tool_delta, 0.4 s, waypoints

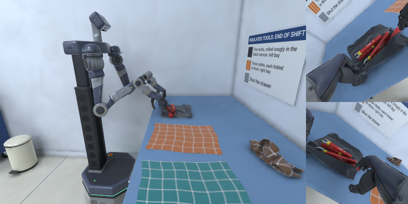R 32 389 1116, 15 99 9, 99 -14 -6, 60, tips 15 9 124, 21 85 126, 4 85 125, -12 85 122, -27 84 111. L 55 399 1329, -1 100 -5, -99 0 15, 0, tips 14 -38 126, 21 -49 125, 4 -49 126, -13 -47 122, -28 -49 110. Base. Camera 1282, -1 30 95, 100 4 0

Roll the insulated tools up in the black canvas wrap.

R500500500500500500499t500500500i500500500m500500500r500500500l499504498 L499509493504500500500t503477492i499512495m501507496r500500500l500500500 B500500500
